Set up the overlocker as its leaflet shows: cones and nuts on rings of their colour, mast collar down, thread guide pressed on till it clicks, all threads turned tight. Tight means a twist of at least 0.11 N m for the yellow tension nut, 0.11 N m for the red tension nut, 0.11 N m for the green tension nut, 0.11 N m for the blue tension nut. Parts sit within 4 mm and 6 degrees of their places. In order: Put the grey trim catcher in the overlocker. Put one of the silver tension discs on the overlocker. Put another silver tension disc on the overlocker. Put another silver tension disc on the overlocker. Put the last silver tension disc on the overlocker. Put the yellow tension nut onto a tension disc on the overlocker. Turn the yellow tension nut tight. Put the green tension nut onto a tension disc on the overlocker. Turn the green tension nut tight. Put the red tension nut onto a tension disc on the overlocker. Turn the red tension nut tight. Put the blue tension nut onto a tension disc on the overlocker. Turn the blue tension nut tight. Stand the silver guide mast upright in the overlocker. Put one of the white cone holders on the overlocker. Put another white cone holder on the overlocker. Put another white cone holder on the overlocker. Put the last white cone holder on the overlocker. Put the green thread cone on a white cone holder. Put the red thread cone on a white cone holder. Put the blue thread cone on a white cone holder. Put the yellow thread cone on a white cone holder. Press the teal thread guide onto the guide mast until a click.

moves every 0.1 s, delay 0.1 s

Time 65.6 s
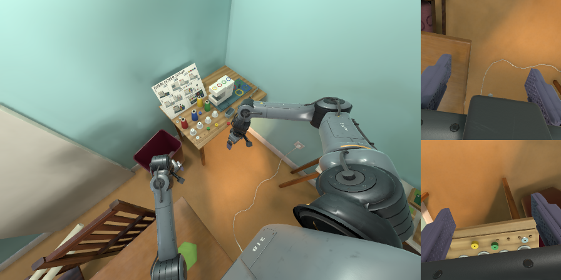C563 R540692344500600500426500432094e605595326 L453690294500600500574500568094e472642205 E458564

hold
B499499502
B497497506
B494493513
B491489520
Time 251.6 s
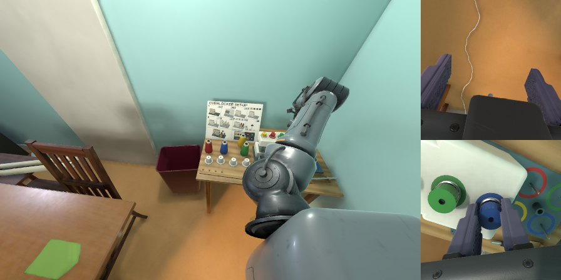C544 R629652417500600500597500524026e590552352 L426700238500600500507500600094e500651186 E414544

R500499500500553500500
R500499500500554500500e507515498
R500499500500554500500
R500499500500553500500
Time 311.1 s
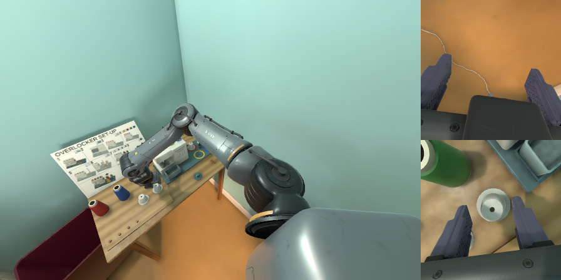C544 R420683353492594533597500523050e479575356 L424701238500600500507500600094e498652186 E414544

R500500500
R500505500
R500513500
R500519500
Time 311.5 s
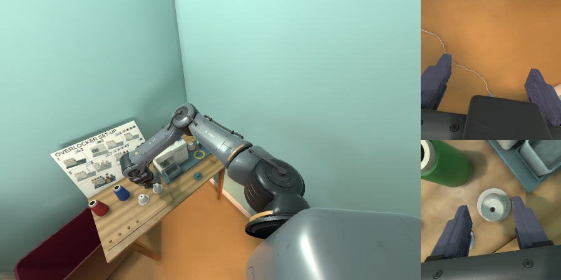C544 R420684353492594533597500522050e479576355 L424701238500600500507500600094e498652186 E414544

R500522500
R500519500
R500513500
R500508500
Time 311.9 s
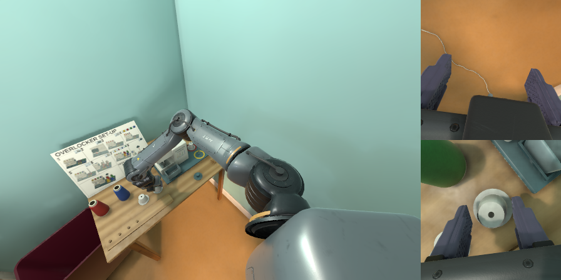C544 R420693353492594533597500522050e477581353 L424701238500600500507500600094e498652186 E414544

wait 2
R500500500500500500460
R500500500500500500460
R500500500500500500460
hold
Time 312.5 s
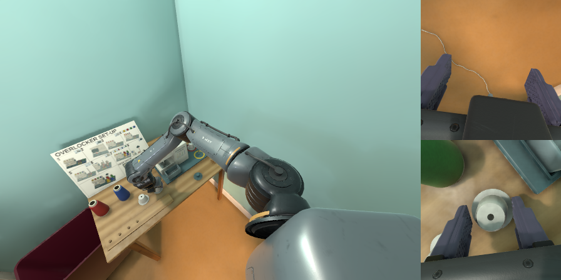C544 R420694353492594533597500522050e477581353 L424701238500600500507500600094e498652186 E414544

hold
R500500500500500500461
hold
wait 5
R500487500
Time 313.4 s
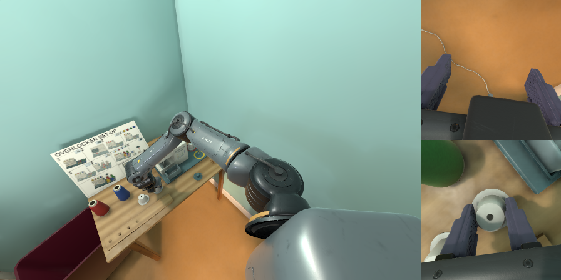C544 R420694353492594533597500522036e477581353 L424701238500600500507500600094e498652186 E414544

R501474500
R505463503
R511457507e518477515
R521459513e526477519
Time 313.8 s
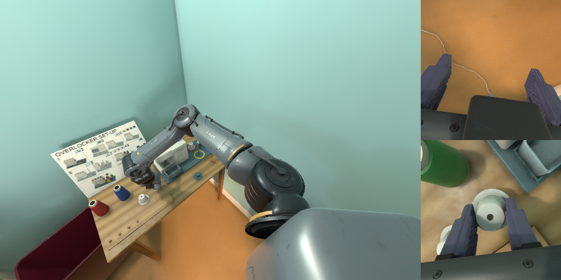C544 R422679354492594533597501523036e483573358 L424701238500600500507500600094e498652186 E414544

R531467518
R539478522
R543487524
R545494525
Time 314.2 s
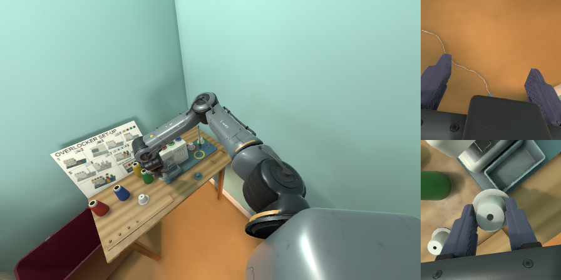C544 R438668364492594533597500523036e502570369 L424701238500600500507500600094e498652186 E414544

R544499525
R544501527
R542501529
R540501532
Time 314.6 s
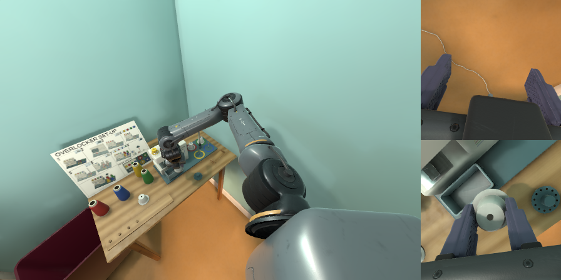C544 R457668375492594533597500523036e526575374 L424701238500600500507500600094e498652186 E414544

R538500534
R536500537
R533500539
R530501542
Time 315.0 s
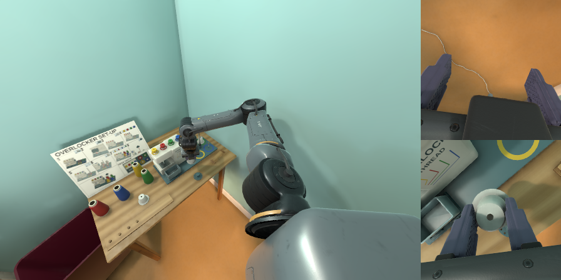C544 R473668392492594533597500523036e548580373 L424701238500600500507500600094e498652186 E414544

R527500543
R525500545
R524501546e516504495
R523501546e512504496
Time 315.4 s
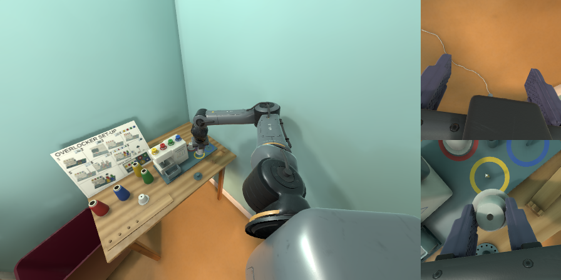C544 R485668411492594533597500523036e558582371 L424701238500600500507500600094e498652186 E414544

R522502545e506501498
R521503544e503500499
R519505540501500500500e497500501
R513510527e496501501
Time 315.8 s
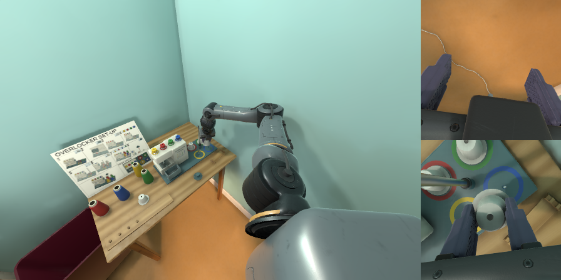C544 R494670431492594533597500523036e559582370 L424701238500600500507500600094e498652186 E414544

R506512514e496501501
R502508505e497499501
hold
hold
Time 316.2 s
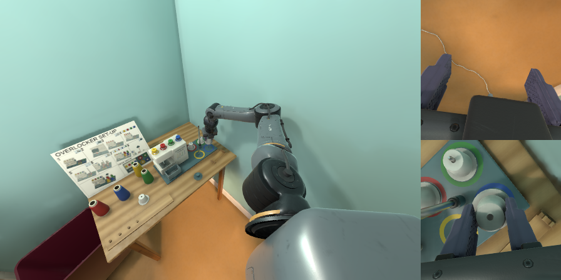C544 R496674434492594533597500523036e558582371 L424701238500600500507500600094e498652186 E414544

hold
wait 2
R499501499
hold
hold
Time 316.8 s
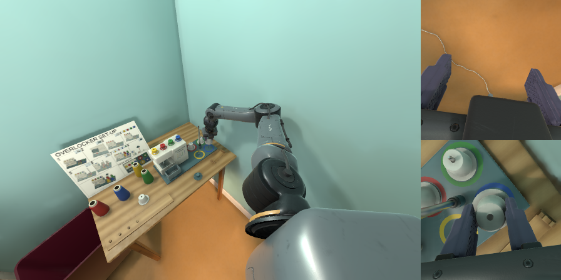C544 R496674434492594533597500523036e558582371 L424701238500600500507500600094e498652186 E414544

hold
R500501500
R500502500
R500504500
R500505500
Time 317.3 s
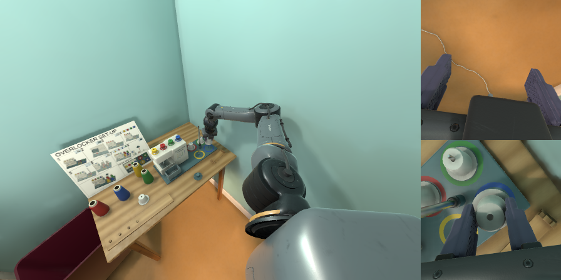C544 R496674434492594533597500523036e557582371 L424701238500600500507500600094e498652186 E414544

R500504500
hold
hold
hold
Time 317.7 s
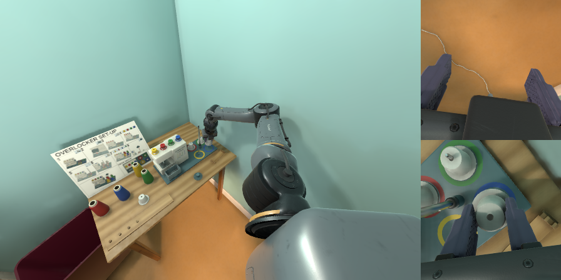C544 R496676434492594533597500523036e557582371 L424701238500600500507500600094e498652186 E414544

R500507500
R500515500
R500519500
R500519500
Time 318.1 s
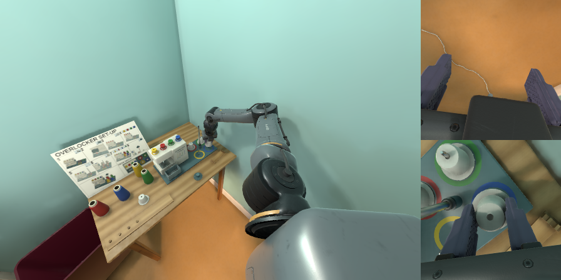C544 R496681434492594533597500523036e554582372 L424701238500600500507500600094e498652186 E414544

R500519500
R500518500
R500515500e488495503
R500510500500500500510
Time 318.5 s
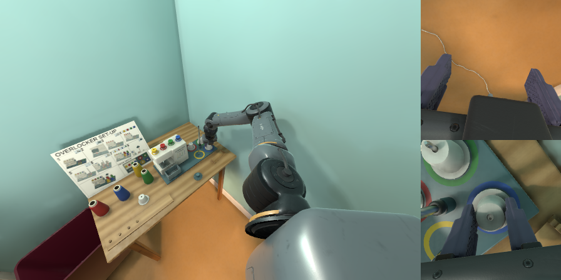C544 R496689434492594533597500523036e549581373 L424701238500600500507500600094e498652186 E414544

R500505500
hold
hold
hold
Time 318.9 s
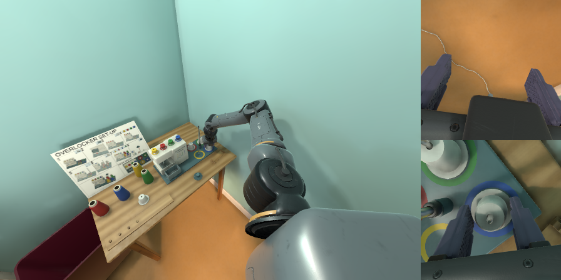C544 R496690434492594533597500522046e548580373 L424701238500600500507500600094e498652186 E414544

hold
R500487499e508495499
R499474498500500500504
R499468490500499500500
R495468478
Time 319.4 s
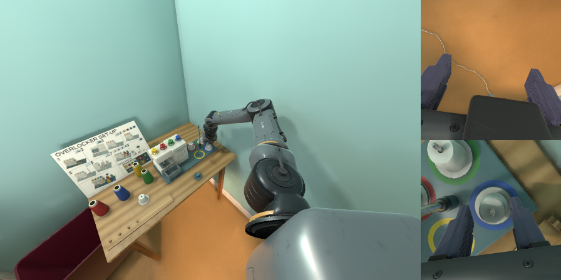C544 R495681432492594533597500523046e554579372 L424701238500600500507500600094e498652186 E414544

R492479464501498500500
R489492452502497501500
R487499447501496501500e512502495
R483501449501496501500e504504498
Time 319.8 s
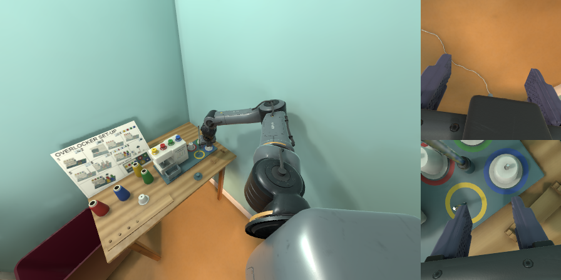C544 R491675413489593535596501527050e563578369 L424701238500600500507500600094e498652186 E414544

R477501452501496501500e494503502
R472501454501496501500
R467501457501496501500
R463502460501496500500
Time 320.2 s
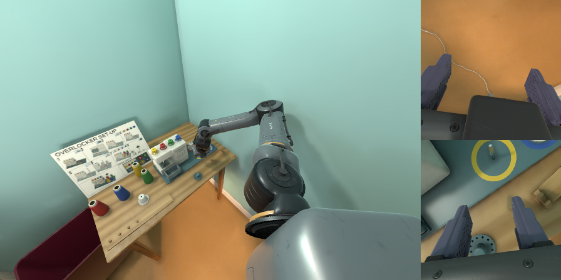C544 R479675393486592536594502533050e556578372 L424701238500600500507500600094e498652186 E414544

R460502464502496500500
R458501466502495501500
R457500467502495501500
R456500468502496501500
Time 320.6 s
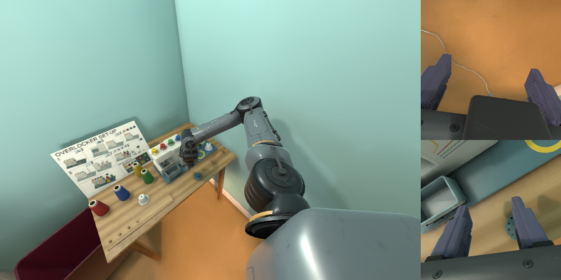C544 R461676377482591538592501540050e534577375 L424701238500600500507500600094e498652186 E414544

R455501468502496501500
R456501469502496501500e443496492
R456501469502496501500
R455500469502496501500
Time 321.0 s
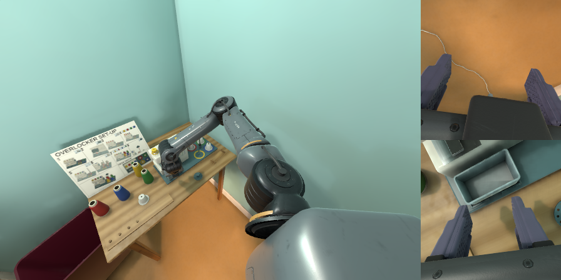C544 R441676363478589540589501545050e509576371 L424701238500600500507500600094e498652186 E414544

R456501468501496500500
R456501468502496500500
R456502469502496501500
R456502468502496501500e456502471
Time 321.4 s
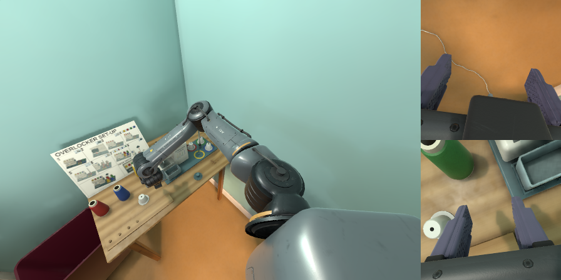C544 R421677349475588541586501551050e487577361 L424701238500600500507500600094e498652186 E414544

R459504470502497501500e459502468
R461505473501497501500
R474510481501498500500
R486513490
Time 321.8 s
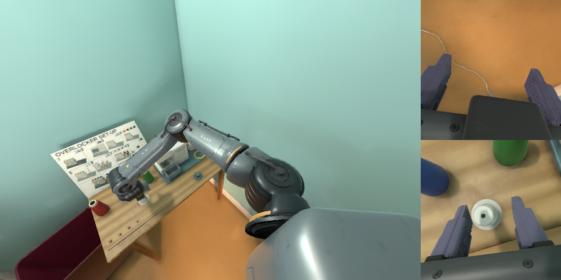C544 R405680338473587542584500554050e472579348 L423701238500600500507500600094e498652186 E414544

R495509496
hold
hold
hold
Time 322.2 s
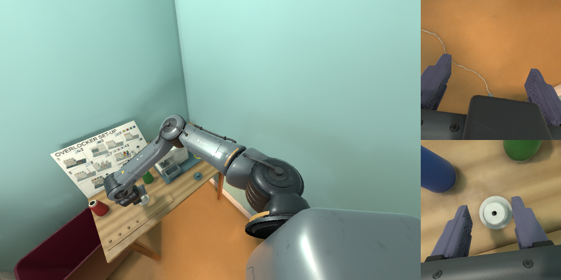C544 R404682337473587542584500554050e470581346 L423701238500600500507500600094e498652186 E414544

hold
hold
R501500501
hold
hold
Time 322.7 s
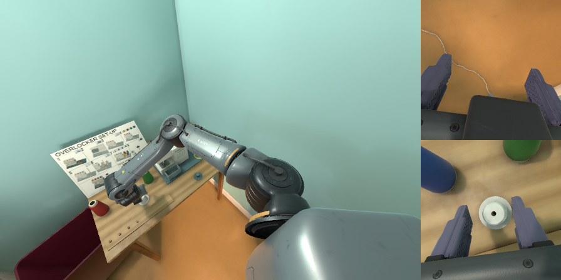C544 R404682337473587542584500554050e470581347 L424701238500600500507500600094e498652186 E414544

hold
R500508500
R500517500
R501522500
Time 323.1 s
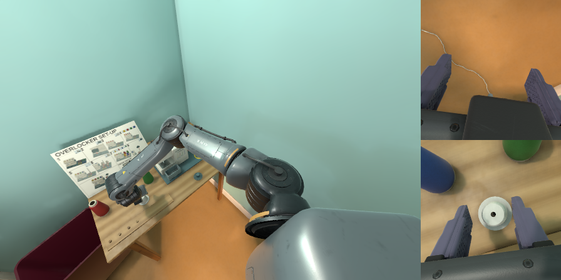C544 R404686337473587542584500554050e470583346 L424701238500600500507500600094e498652186 E414544

R501521500
R501517499
R500511499
R500506500
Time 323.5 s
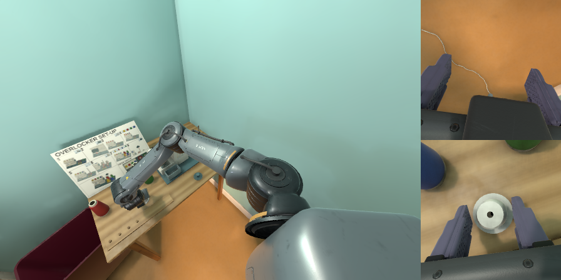C544 R404693337473587542584500554050e469587344 L424701238500600500507500600094e498652186 E414544

hold
hold
R500500500500499500460
R500500500500499500460
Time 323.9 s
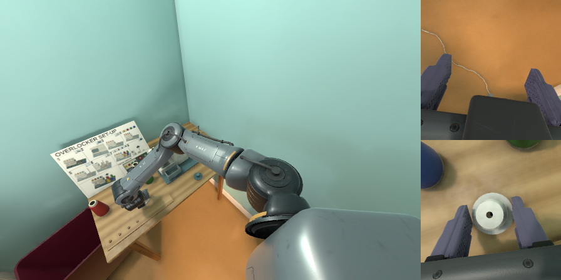C544 R404694337473587542584500555050e469587344 L424701238500600500507500600094e498652186 E414544

R500499500500500500460
hold
hold
R500500500500500500462
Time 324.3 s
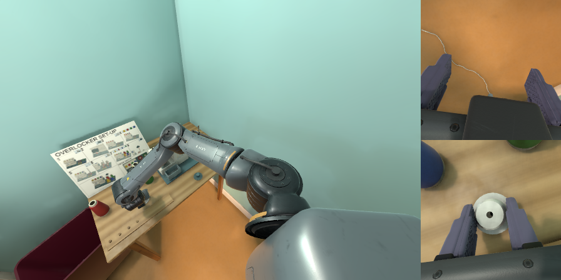C544 R404693337473587542584500555035e469587344 L424701238500600500507500600094e498652186 E414544

hold
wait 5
R501488501
R504475502500501500500
R518470509500502500500
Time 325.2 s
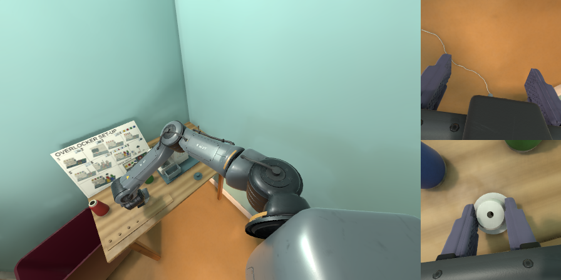C544 R405688337473587542584500554035e471584346 L424701238500600500507500600094e498652186 E414544

R533472517500503500500e525481528
R542475521500504500500e531482531
R545477521500504499500e534485530
R546479521500504499500e538489528
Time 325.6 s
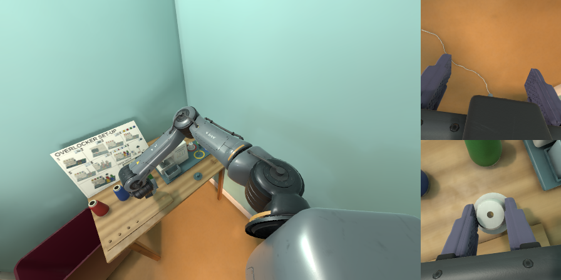C544 R422676345475587543587500550035e484577359 L424701238500600500507500600094e498652186 E414544

R546480522500505499500e540491525
R546481524500505499500
R545482526500505500500
R543485529500505500500
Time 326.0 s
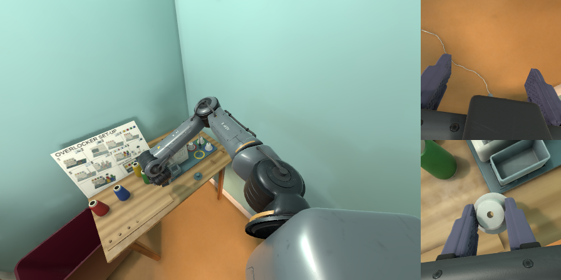C544 R442668356478587544590500544035e504574370 L423701238500600500507500600094e498652186 E414544

R541487533500505499500
R538490537500505499500
R534494541500505500500
R530498545500505500500
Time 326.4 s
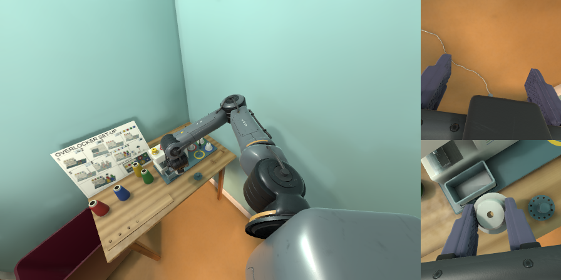C544 R459663372482587546593500537035e530576375 L424701238500600500507500600094e498652186 E414544

R527500547501505500500
R523503549501505500500e540509496
R520505550500505501500
R519507550500505501500
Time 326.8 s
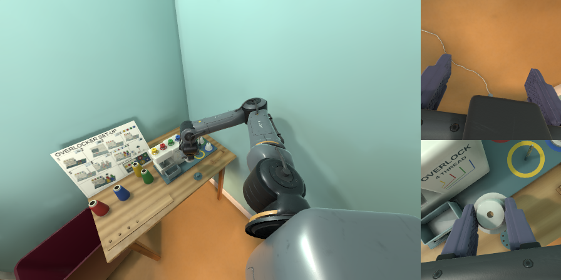C544 R469664393485587547596500529035e548579373 L424701238500600500507500600094e498652186 E414544

R519508550501504500500
R517509547501503500500
R516511543501503500500e509502498
R511513530501503501500e503502499
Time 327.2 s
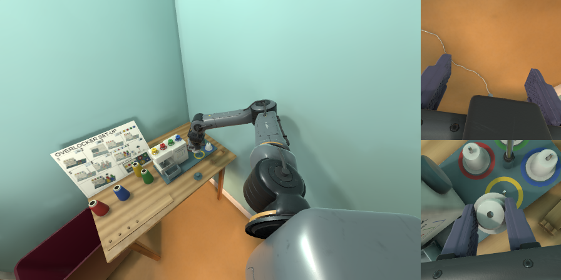C544 R478669414489587548597499524035e554580372 L424701238500600500507500600094e498652186 E414544

R505514516e499501500
R502510505e498501500
hold
R500500500
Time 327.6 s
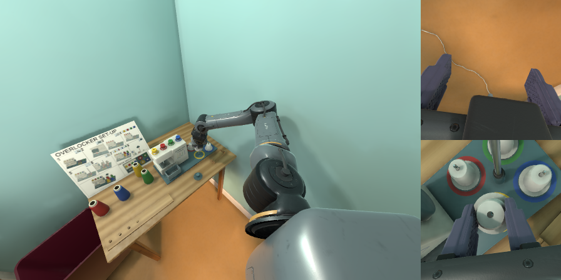C544 R479673419488586549597500522035e554580372 L424701238500600500507500600094e498652186 E414544

hold
hold
R500502499
R500504499
R500505500
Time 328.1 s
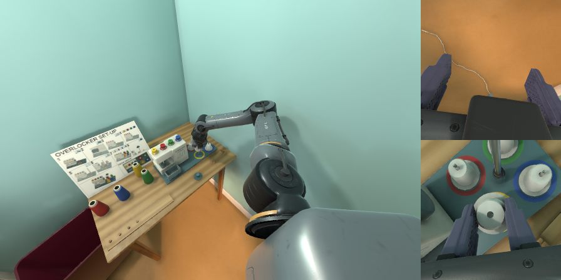C544 R479674418488586549597500522035e553580372 L424701238500600500507500600094e498652186 E414544

R500505500
hold
hold
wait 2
R500508500
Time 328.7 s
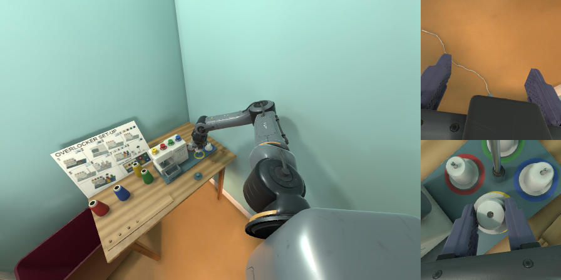C544 R479675418488586549597500522035e553580372 L424701238500600500507500600094e498652186 E414544

R500515500
R500519500
R500520500
R500519500e483495503
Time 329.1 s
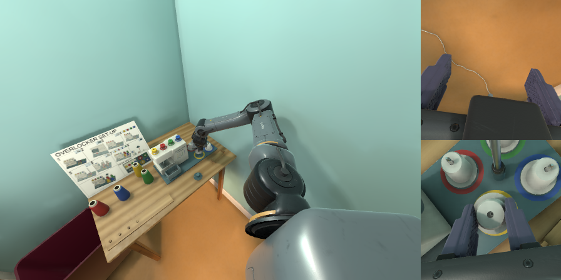C544 R479682418489586549597500522035e548579373 L424701238500600500507500600094e498652186 E414544

R500518500
R500515500
R500510500500500500511
R500505500
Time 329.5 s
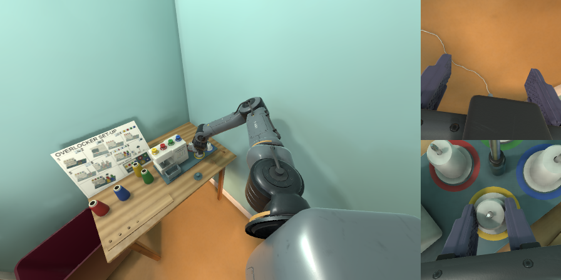C544 R479689418488586549597500522035e542578374 L424701238500600500507500600094e498652186 E414544

hold
hold
hold
hold
R500488500
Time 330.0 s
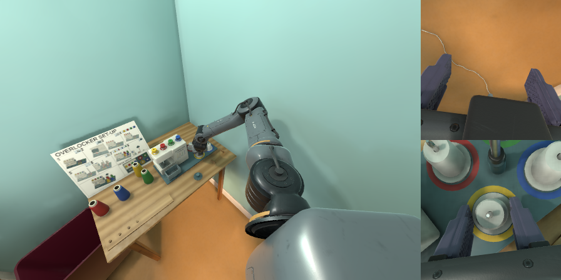C544 R479690419489586549597500522046e542578374 L424701238500600500507500600094e498652186 E414544

R500475500499500500512
R501464500498500499500
R500457500497500499500
R500453499495500499500
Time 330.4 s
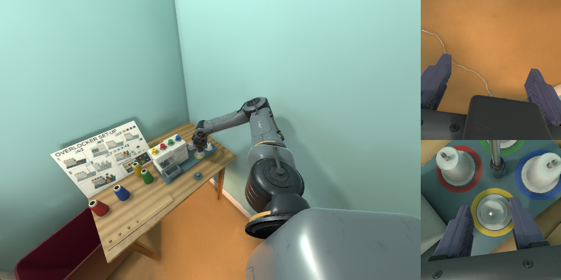C544 R479677418489587547597500522046e551577373 L424701238500600500507500600094e498652186 E414544

R500451499493500498500
R500451498492500497500
R500453498491500497500
R499462498492500498500
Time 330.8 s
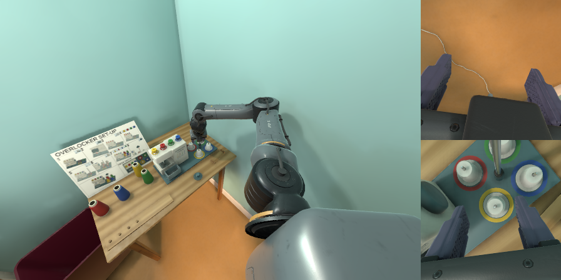C544 R479656418491592538597500523058e554576372 L424701238500600500507500600094e498652186 E414544

R498471498494500498500
R498476497495500498500e491491502 Le500500501
R497477497496500499500e491484502 Le500500502
R497480498496500499500e491480501 Le500500502
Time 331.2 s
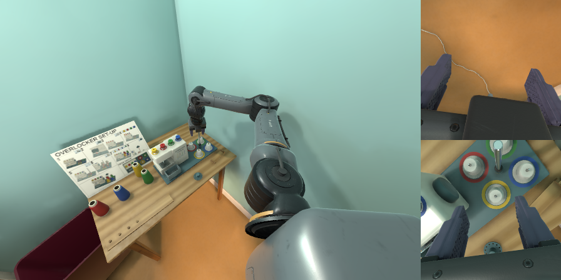C544 R478643416493595530597500523058e551572373 L423701238500600500507500600094e498652186 E414544

R495482497496501499500e491479500
R494484496497501499500e490480500
R494485496497500499500e489481500
R495484497497500499500e491481499
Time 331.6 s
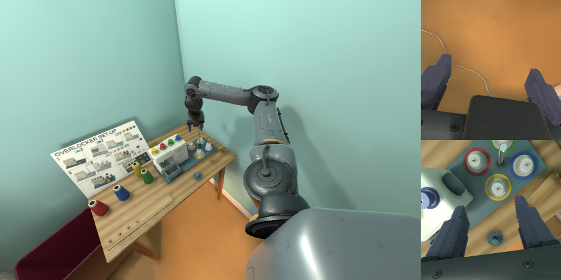C544 R476634415494597525597500522058e547562373 L424701238500600500507500600094e498652187 E414544

R494484496497500499500e491480498
R489484494496500499500e486480498
R485485492496500499500e482481498
R484486491496499499500e481481497
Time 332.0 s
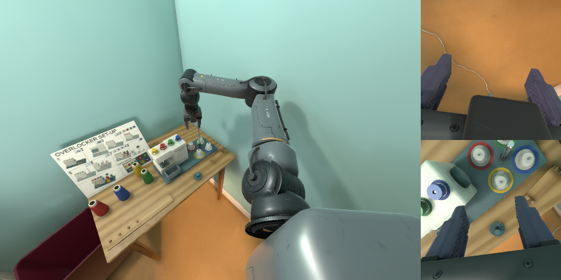C544 R472627413496598519597500522058e541554372 L424701238500600500507500600094e498652186 E414544

R483486490495499499500e480482496
R480488489495500499500e476480495
R476490487496500499500e472475492
R475494487496500499500e472474489
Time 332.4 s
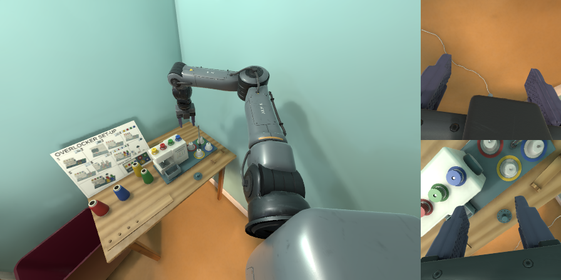C544 R464622408497599513597500523058e531544370 L424701238500600500507500600094e498652187 E414544

R482504490497500499500e478482491
R491510494498500500500e488491495
R497507497
hold
